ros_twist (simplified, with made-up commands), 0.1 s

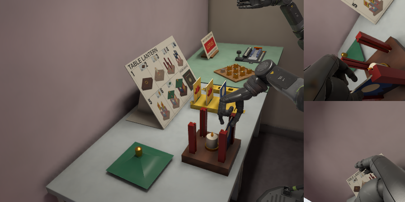R 442 -251 493, 16 99 3, 99 -17 3, 96, tips 15 -12 123, 21 106 124, 4 106 125, -13 107 122, -28 104 102. L 375 380 174, 2 41 -91, -100 -8 -5, 10, tips 15 -29 124, 15 -65 125, 6 -43 74, -10 -41 66, -21 -40 59. Base. Camera 199 1169 725, 46 -74 -49, -87 -48 -9

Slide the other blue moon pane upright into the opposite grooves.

right_twist: {linear: {x: 0.000, y: 0.000, z: 0.000}, angular: {x: 0.00, y: 0.00, z: 0.00}}
right_gripper: {position: 0.096}
right_thumb: {thumb_x: 0.000, thumb_y: 0.000, thumb_z: 0.000}
right_index: {index_x: 0.000, index_y: 0.000, index_z: 0.000}
right_middle: {middle_x: 0.000, middle_y: 0.000, middle_z: 0.000}
right_ring: {ring_x: 0.000, ring_y: 0.000, ring_z: 0.000}
right_little: {little_x: 0.000, little_y: 0.000, little_z: 0.000}
left_twist: {linear: {x: 0.026, y: -0.060, z: 0.093}, angular: {x: 0.00, y: 0.00, z: 0.00}}
left_gripper: {position: 0.010}
left_thumb: {thumb_x: 0.000, thumb_y: 0.000, thumb_z: 0.000}
left_index: {index_x: 0.000, index_y: 0.000, index_z: 0.000}
left_middle: {middle_x: 0.000, middle_y: 0.000, middle_z: 0.000}
left_ring: {ring_x: 0.000, ring_y: 0.000, ring_z: 0.000}
left_little: {little_x: 0.000, little_y: 0.000, little_z: 0.000}
cmd_vel: {linear: {x: 0.000, y: 0.000}, angular: {z: 0.00}}
